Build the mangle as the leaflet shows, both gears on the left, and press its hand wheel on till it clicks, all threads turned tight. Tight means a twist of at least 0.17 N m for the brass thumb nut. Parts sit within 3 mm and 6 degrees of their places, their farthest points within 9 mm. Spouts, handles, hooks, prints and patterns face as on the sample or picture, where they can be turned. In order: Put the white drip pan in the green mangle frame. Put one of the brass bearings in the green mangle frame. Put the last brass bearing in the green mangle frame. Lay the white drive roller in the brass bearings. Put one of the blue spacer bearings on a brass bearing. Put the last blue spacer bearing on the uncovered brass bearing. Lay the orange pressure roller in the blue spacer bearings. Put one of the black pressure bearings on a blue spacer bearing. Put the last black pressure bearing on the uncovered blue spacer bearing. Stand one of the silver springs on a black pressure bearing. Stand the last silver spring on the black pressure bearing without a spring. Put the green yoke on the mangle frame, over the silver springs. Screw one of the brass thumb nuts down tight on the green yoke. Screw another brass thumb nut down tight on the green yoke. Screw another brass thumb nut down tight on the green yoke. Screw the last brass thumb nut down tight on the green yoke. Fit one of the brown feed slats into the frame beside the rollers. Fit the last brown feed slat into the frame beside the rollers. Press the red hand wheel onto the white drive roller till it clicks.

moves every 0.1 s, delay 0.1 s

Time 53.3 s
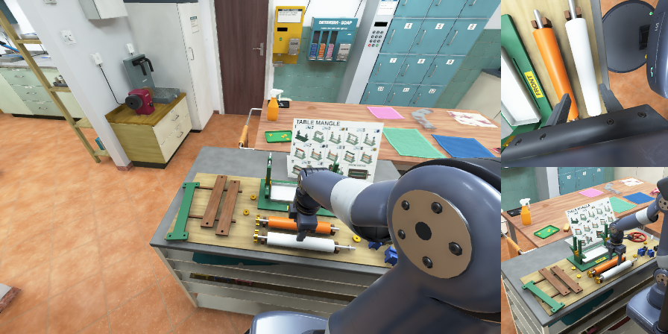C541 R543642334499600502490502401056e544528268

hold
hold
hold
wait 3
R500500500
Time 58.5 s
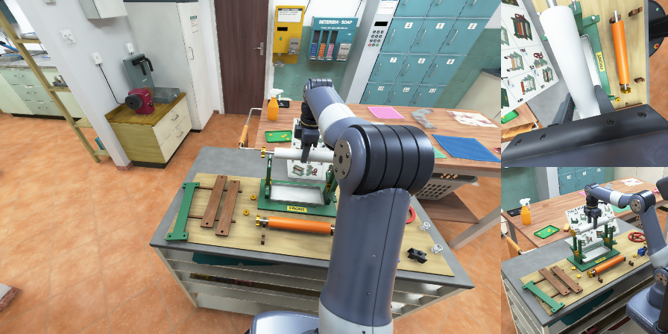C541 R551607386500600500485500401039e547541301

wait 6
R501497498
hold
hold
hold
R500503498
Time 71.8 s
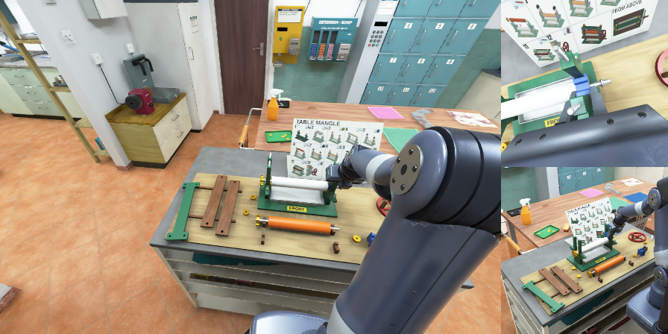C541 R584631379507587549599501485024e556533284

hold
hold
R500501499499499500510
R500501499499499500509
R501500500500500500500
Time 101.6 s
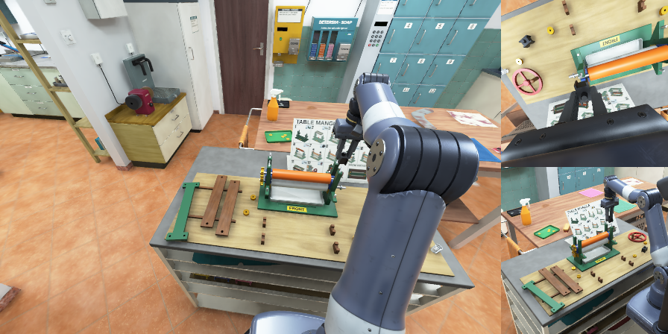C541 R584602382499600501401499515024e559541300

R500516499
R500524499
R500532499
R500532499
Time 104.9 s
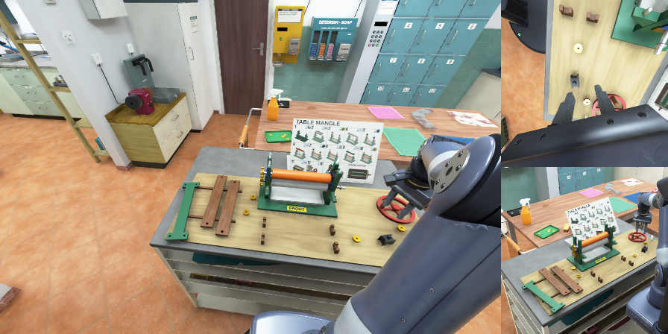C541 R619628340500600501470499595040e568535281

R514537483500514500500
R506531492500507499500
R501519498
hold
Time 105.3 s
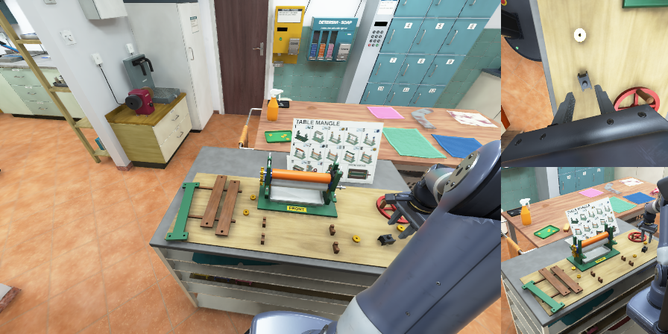C541 R624643335500600501488499599040e574537283

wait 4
R500500500
hold
hold
hold
R499509500
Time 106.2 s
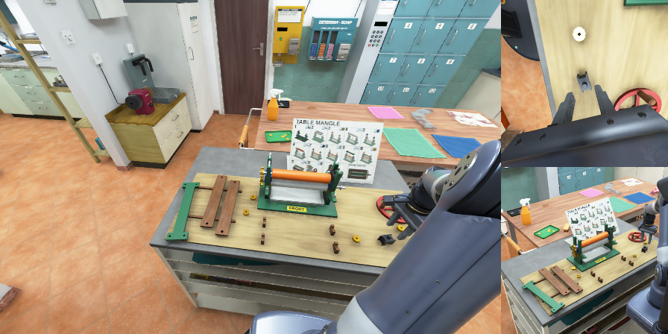C541 R624644335501600501488499599040e575538284

R499518500
R500524500
R500524500
R500519499
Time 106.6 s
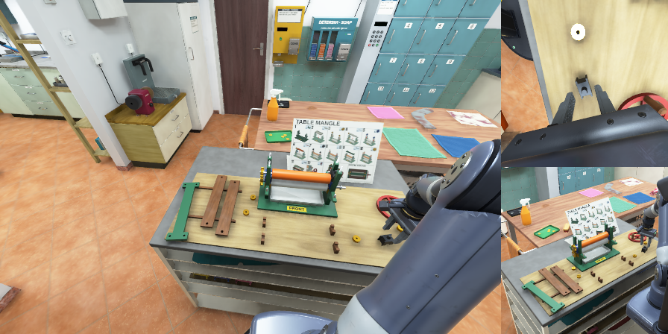C541 R624652335501600501488499599040e577540287

R500511499
R500505499
hold
R499499500
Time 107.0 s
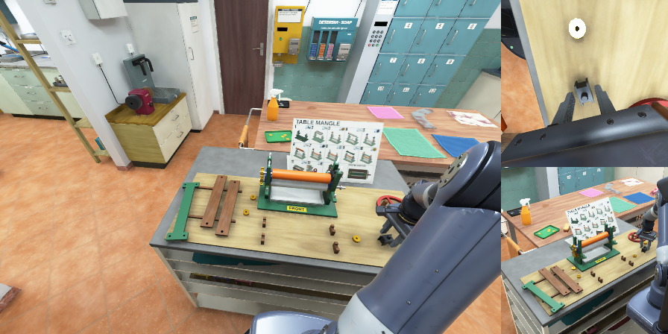C541 R624657335501600501488499599040e579542289

R499499500500500500478
hold
hold
hold
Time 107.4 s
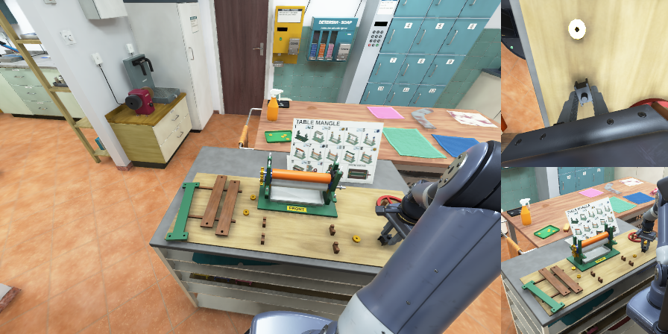C541 R624657335501600501488499599025e579542289

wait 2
R499489500
R498479501500499500490
R493473503500497500500
R487471506500495500500
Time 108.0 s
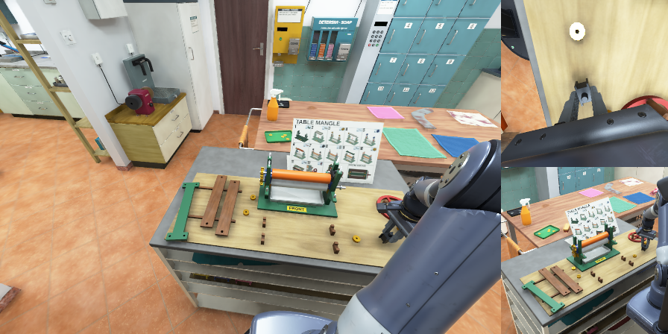C541 R624652335501600501487499599024e577540287

R477470511500492500500
R468471516500489501500
R460474521500486501500
R457477523500484500500
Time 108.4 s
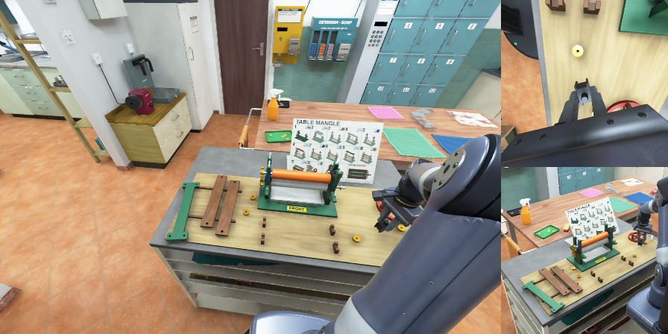C541 R614640340500600501476499597024e569536284

R455479524500483500500
R454479524500484501500
R455479523500484501500
R455479524500483501500
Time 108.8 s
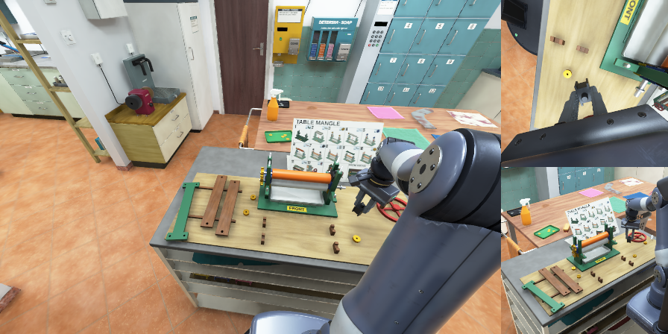C541 R595630351500600501453500588024e560534283

R456480523500484500500
R455479524501484500500
R455479524501484501500
R455479524500483501500
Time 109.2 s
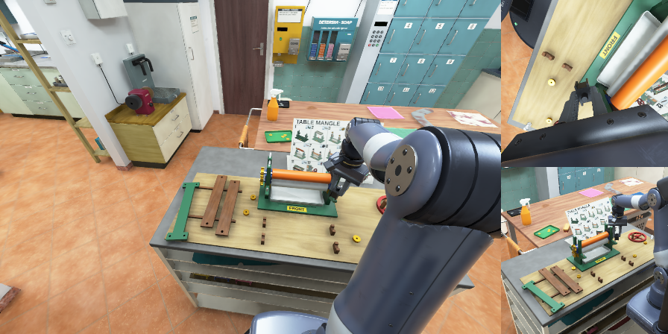C541 R575621361501600501433500574024e554533284

R455479524500483501500
R455480523500484500500
R455480523500484500500
R455479524500483501500
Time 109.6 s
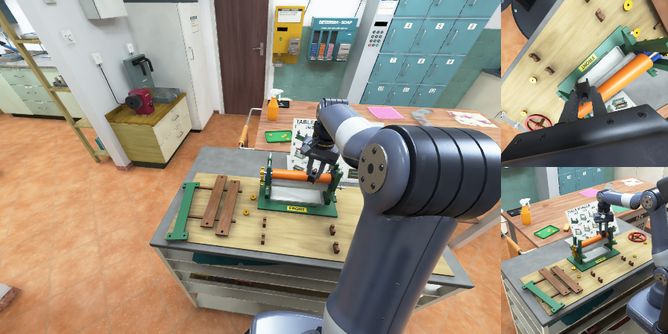C541 R556612372500600501416500555024e548535289

R456479524500483501500
R456480523501484500500
R457482522501485500500
R460485521500485501500
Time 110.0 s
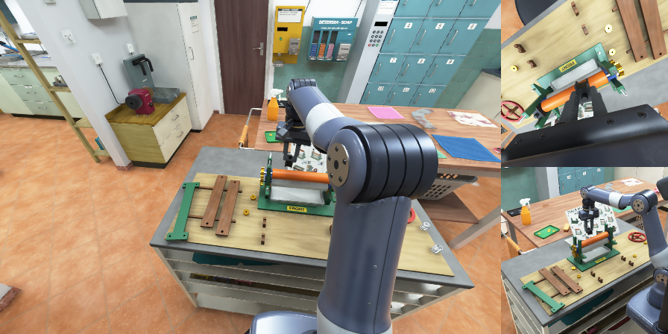C541 R536603382500600501405500532024e542539298

R471494515500489501500
R481501509500493500500
R492502504
hold
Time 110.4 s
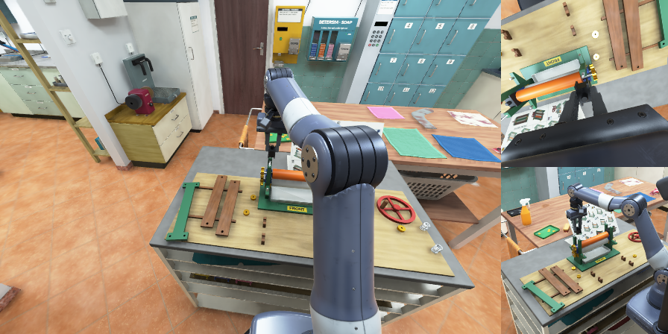C541 R522600390500600500401500516024e537544306

hold
hold
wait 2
R502499498
R502499497
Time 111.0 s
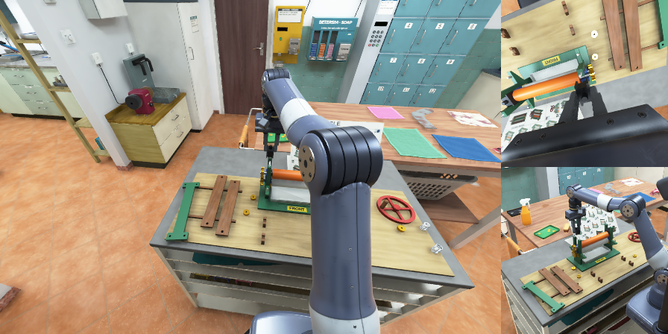C541 R522601390500600500401500515024e536545307

R502499498
hold
hold
R500504498500499501500
R500508498
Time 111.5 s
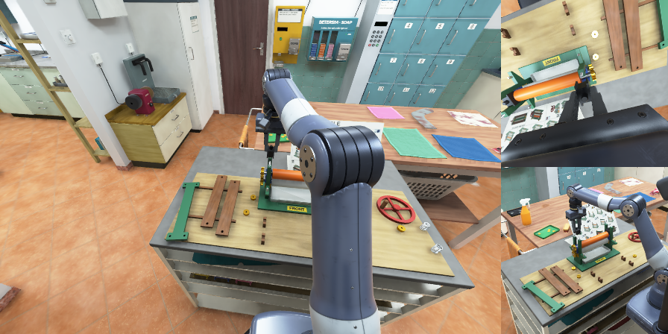C541 R522601390500600500401500515024e536545306

R501512499
R501516499
R501525499
R501532499
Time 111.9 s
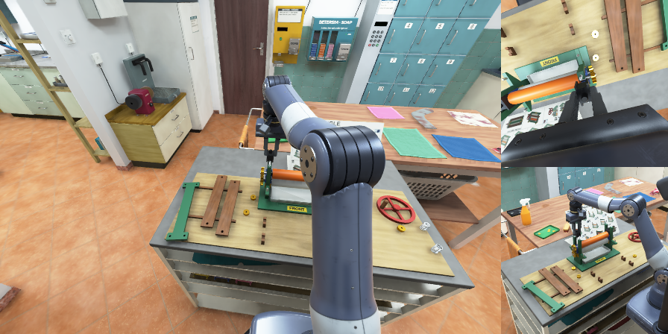C541 R522606390499600500401499514024e536544306

R501532499
R500527499
R500519499
R501512499
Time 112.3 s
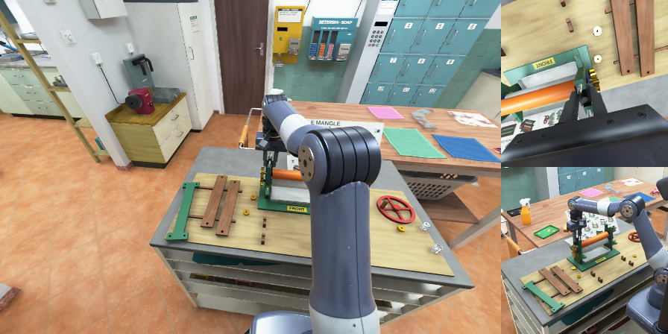C541 R522620390499600500401499515024e536546307

R501505498
hold
hold
R501500499500500500510
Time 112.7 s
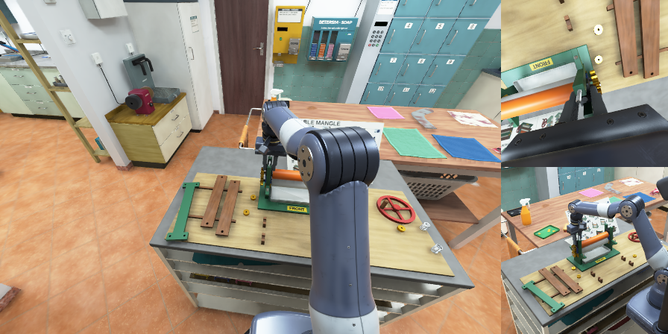C541 R522623390499600501401499515024e536546308

R501500499500500500509
hold
hold
R500497499
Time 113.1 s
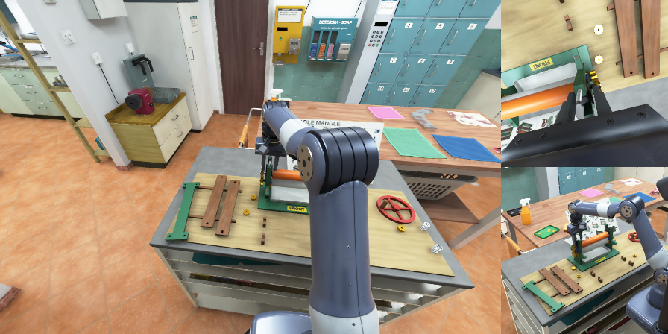C541 R522623390499600500401499515033e536546308

R500489499
R501479499
R504470498
R508465496500500500503
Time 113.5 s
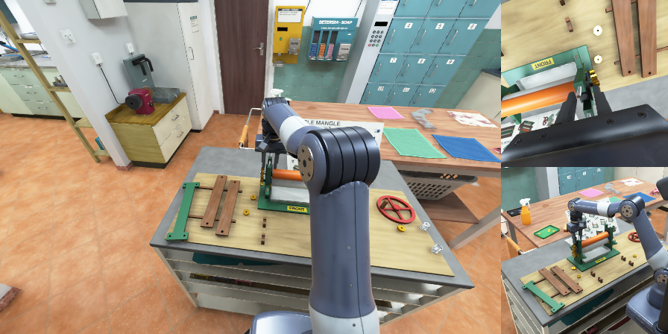C541 R522619390499600500401499514033e536545307

R516467494
R525471492
R537477489
R546485486
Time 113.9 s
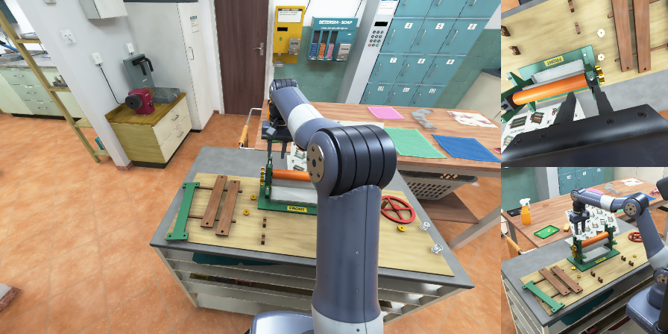C541 R528605388499600500401499514036e539542303

R550493485
R552497484
R552499484
R552498484
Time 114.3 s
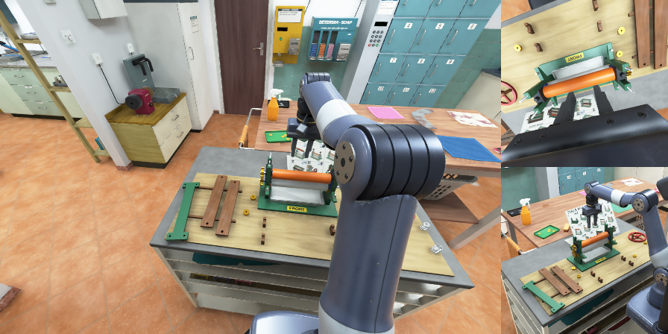C541 R549601382499600501401499514036e547538297

R551498485
R551499485
R552500484
R551500484
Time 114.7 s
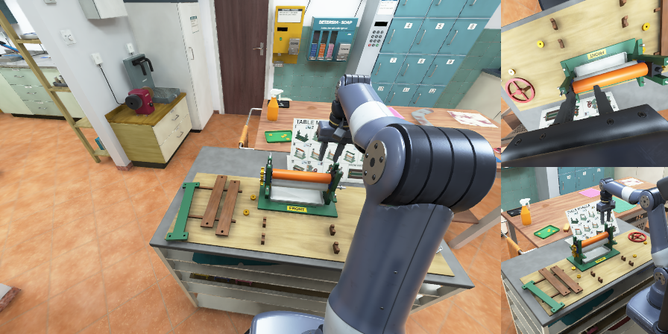C541 R572601375499600501401499514036e554537293

R550504485
R550508485
R550514485
R548518486
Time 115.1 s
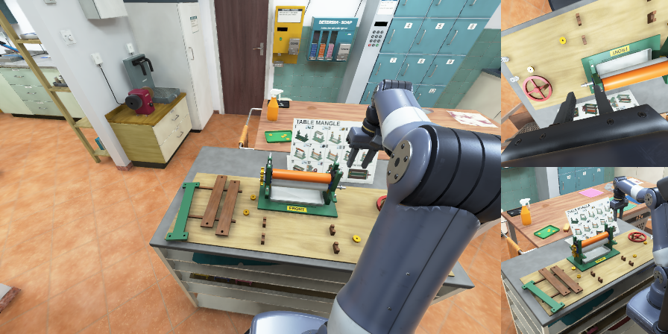C541 R594603369499600501401499514036e561537291

R546522486
R545524487
R544526487
R545527486
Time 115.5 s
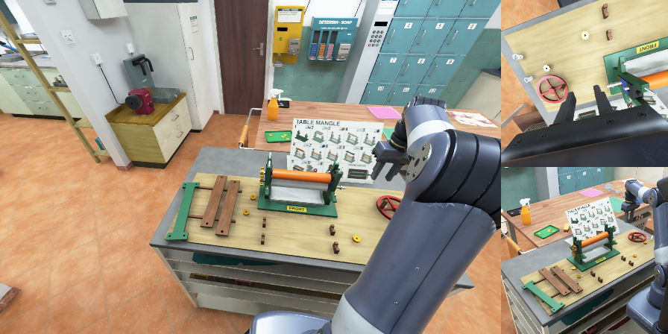C541 R614612363499600501401499514036e570540292

R544525487
R544525487
R543526487
R544527486
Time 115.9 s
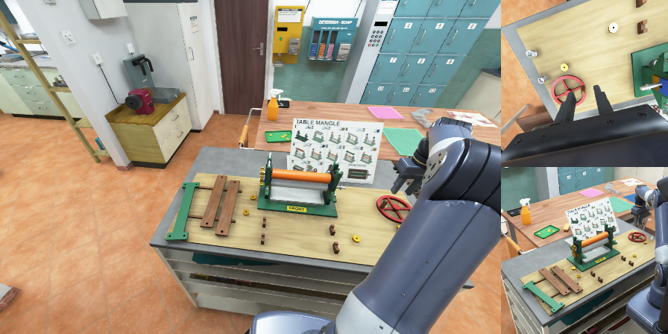C541 R634624357499600500401499514036e580545295

R544526487
R544526487
R543526487
R539525488
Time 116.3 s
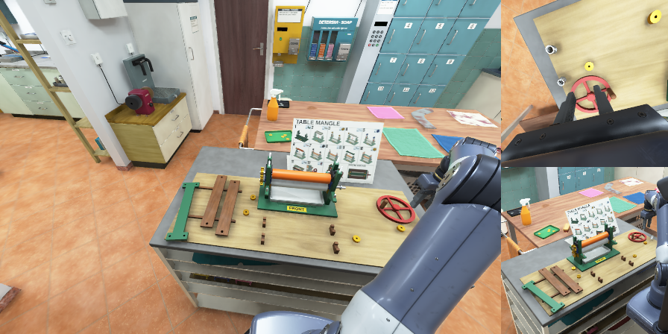C541 R653636351499600500401499514036e593554297

R529521491
R518516494
R508507497
R502502498
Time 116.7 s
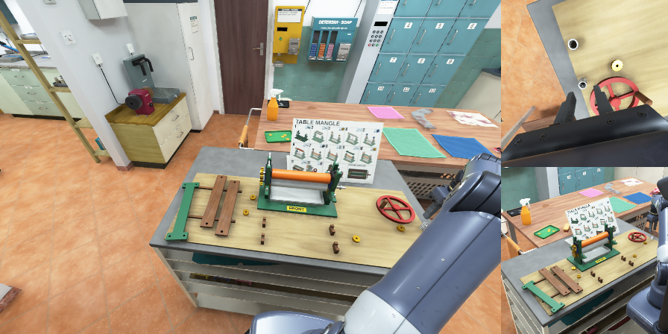C541 R666645348499600500401499514036e602563298

hold
hold
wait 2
R498499500
R497499500
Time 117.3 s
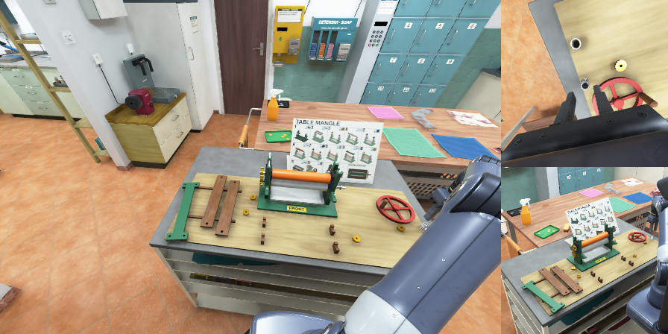C541 R667646347500600500401499515036e603564298

hold
hold
hold
R499508500
R499517500501500499500
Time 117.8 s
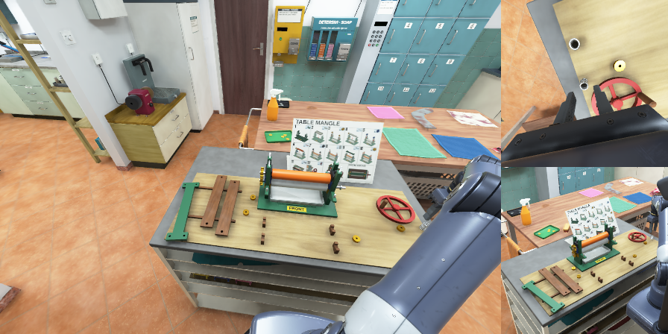C541 R666646348500600501401500515036e602563298

R500523500
R500524499
R500519499
R499511499
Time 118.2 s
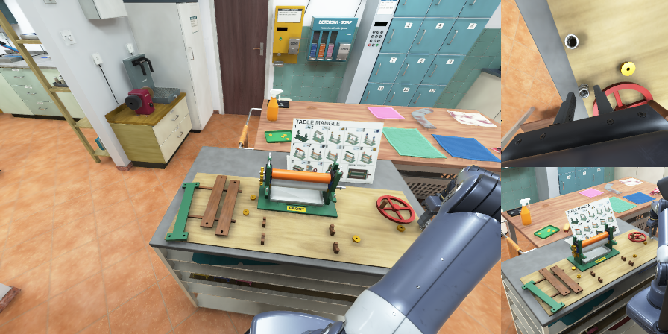C541 R666656348500600501401500515036e604566299

R499505499
hold
hold
R499499500500500500478
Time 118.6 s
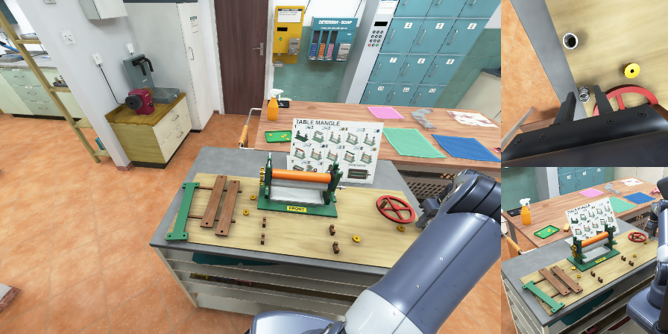C541 R666658348500600501401500515036e604567299

hold
hold
hold
hold
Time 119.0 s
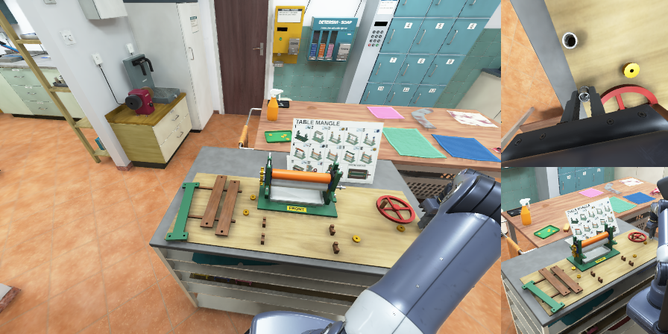C541 R666658348500600501401500515020e604567299

hold
R500499499500500500491
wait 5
R497490500
R493480502
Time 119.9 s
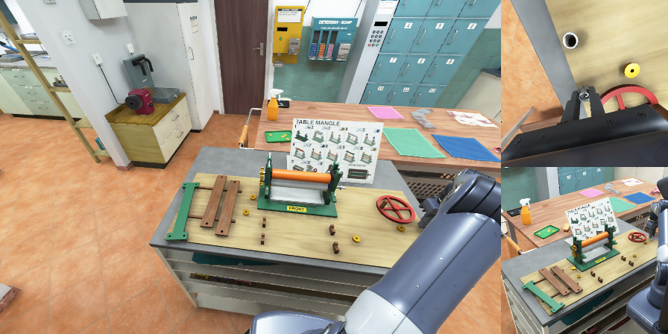C541 R666658348500600501401500515019e604567299

R481474507
R470472511
R462471514
R458472516
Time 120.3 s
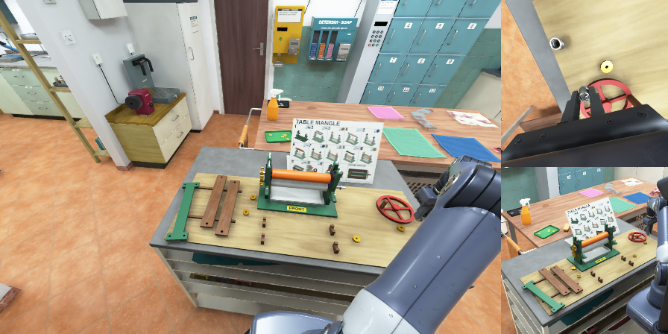C541 R657647351501600501401500515019e598560299

R457472517
R456472517
R456472517
R457473516
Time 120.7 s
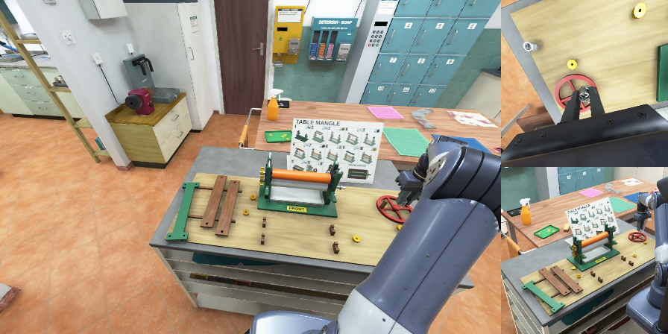C541 R638635359501600501401500515019e586551298

R457472516
R457472517
R456472517
R456472517
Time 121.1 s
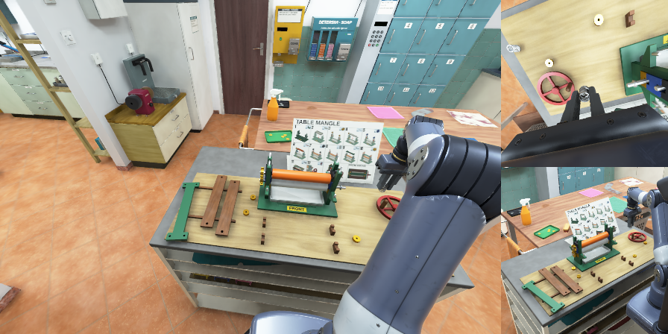C541 R620623367500600501401500515019e575545298

R458473516500500501500
R458473517
R457473517
R457474516
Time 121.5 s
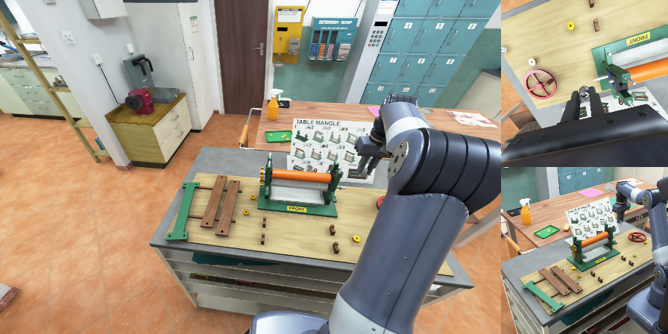C541 R601611375500600501401500515019e567542298

R459479515
R466489513
R479503508
R492514502
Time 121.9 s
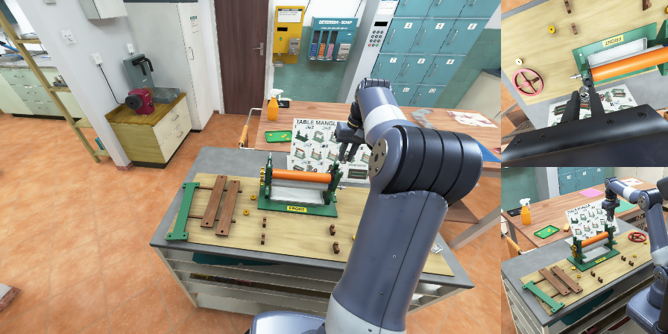C541 R585604381500600501401500514019e560541300

R499512499
hold
hold
hold
hold
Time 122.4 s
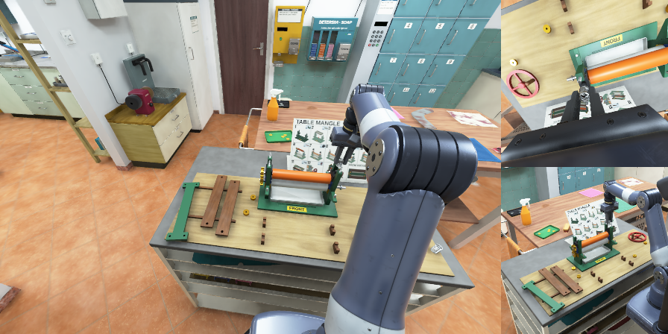C541 R584608382499600501401499515019e559542300

hold
R501499499
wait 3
R501503499
R501507499
R500508499
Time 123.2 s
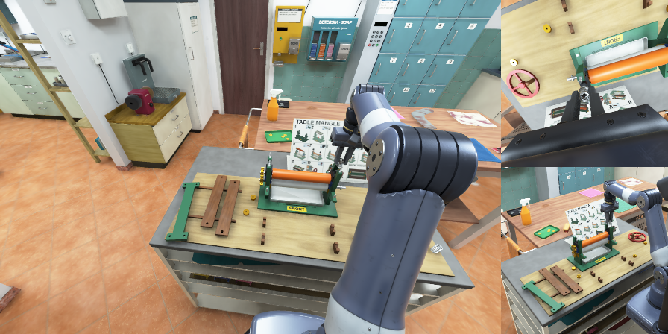C541 R584609382500600501401499515019e560542301

R500508499
R500509499
R500509499
R500508499
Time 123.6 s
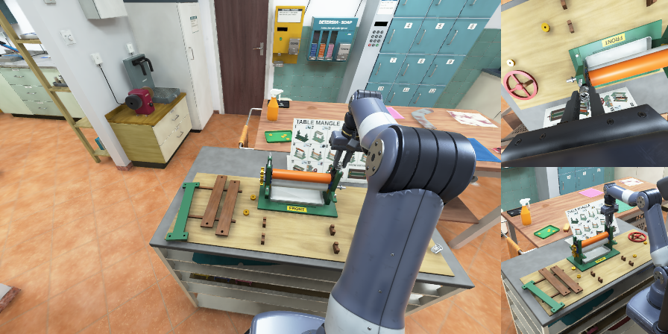C541 R584613382500600501401499515019e560542301

R500508499
R500508499
R500507499
R500504499
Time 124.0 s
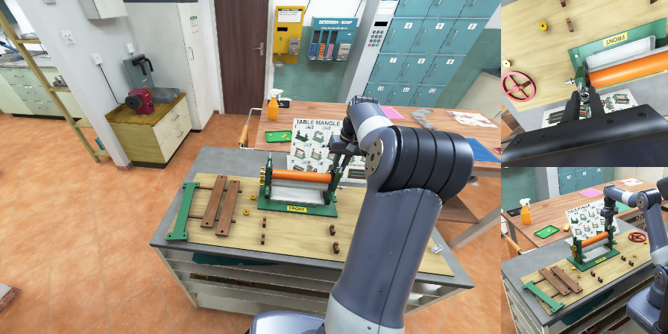C541 R584617382500600501401499515019e560542302

hold
hold
R500500499500500500510
hold
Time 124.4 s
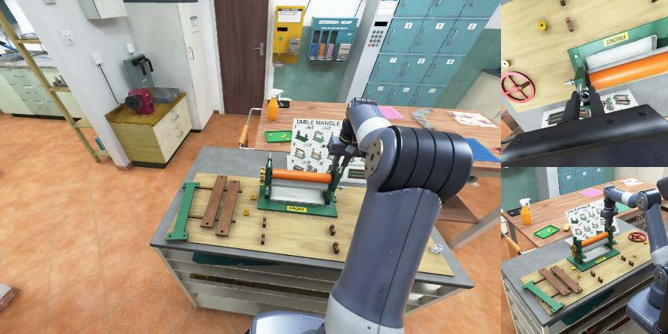C541 R584618382500600501401499515019e560543302

hold
hold
R501494499
R501485499
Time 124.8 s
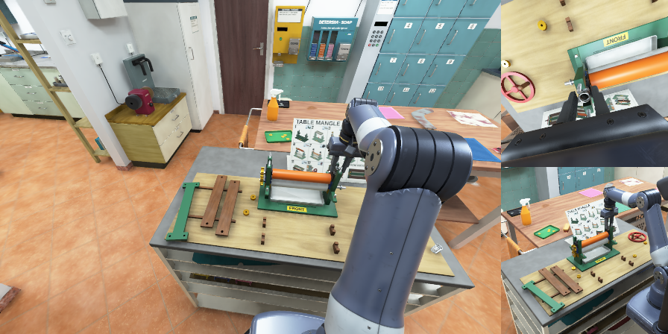C541 R584618382500600501401499515029e560543302

R502476497
R505469495
R513471490500500500506
R524480483
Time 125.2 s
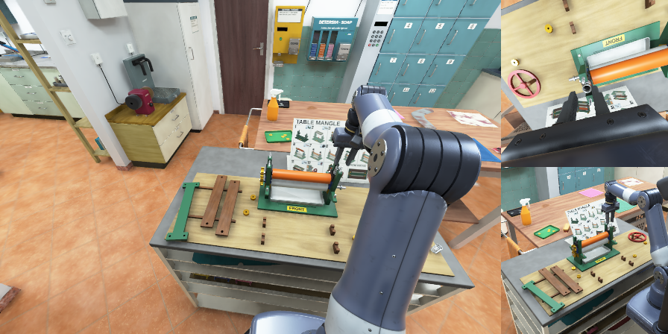C541 R586607380500600501401499515029e560541300

R533494476
R537509473
R538518472
R539522472
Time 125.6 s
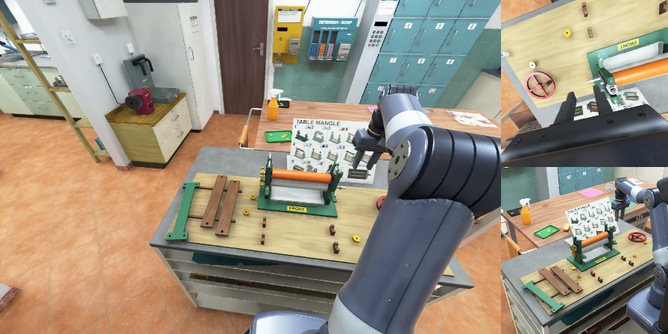C541 R600607370499600501401499515035e564539295

R539522472
R539522472
R538522472
R537522472
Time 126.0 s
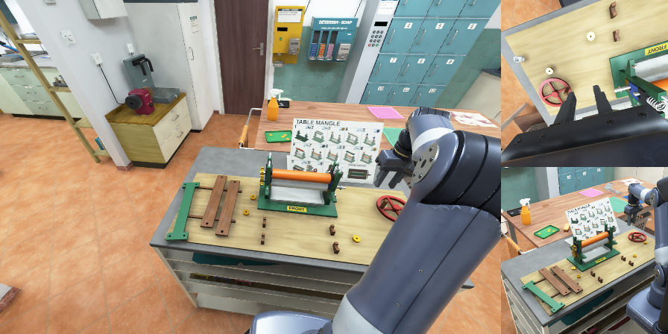C541 R617617358499600501401499515035e570539290

R537521472
R538522472
R538522473
R538522473
